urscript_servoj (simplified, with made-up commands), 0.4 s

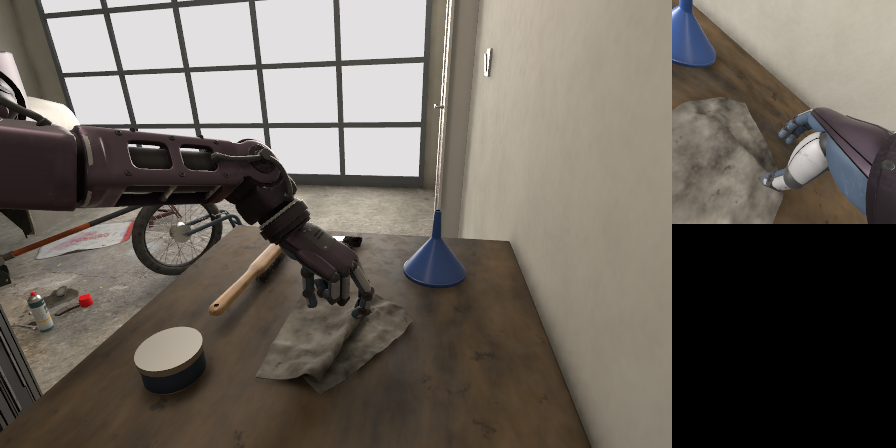R joints 43 89 -58 103 48 -63 79, 424 -504 84, 0 0 -100, 64 -77 0, 50, tips 12 8 105, 20 70 105, 5 71 105, -8 34 56, -18 33 50. Torso joints 734. Camera 213 -872 381, 47 79 -40, 85 -53 -4
servoj([0.7443, 1.5512, -1.0142, 1.7972, 0.8351, -1.1014, 1.3761])
rq_move(98)
set_thumb([0.012, 0.008, 0.105])
set_index([0.020, 0.070, 0.105])
set_middle([0.005, 0.071, 0.105])
set_ring([-0.008, 0.034, 0.056])
set_little([-0.018, 0.033, 0.050])
set_torso([0.734])

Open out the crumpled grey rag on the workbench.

servoj([0.7988, 1.3341, -1.0120, 1.7068, 0.7150, -1.4102, 1.6445])
rq_move(99)
set_index([0.020, 0.071, 0.105])
